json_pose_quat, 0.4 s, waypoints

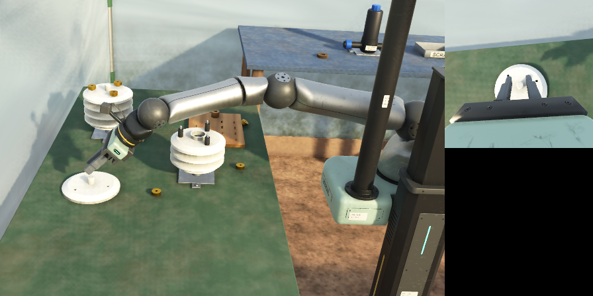R -46 864 71, 0 72 -70, 100 0 0, 30. Base. Camera -1235 608 774, 88 -6 -47, -3 -100 6
{"arm": {"position": [-0.046, 0.864, 0.071], "rotation": [0.276, -0.651, -0.651, -0.275], "gripper": 0.030}, "base": [0.000, 0.000, 0.000]}

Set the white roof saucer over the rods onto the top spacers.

{"arm": {"position": [-0.045, 0.863, 0.035]}}
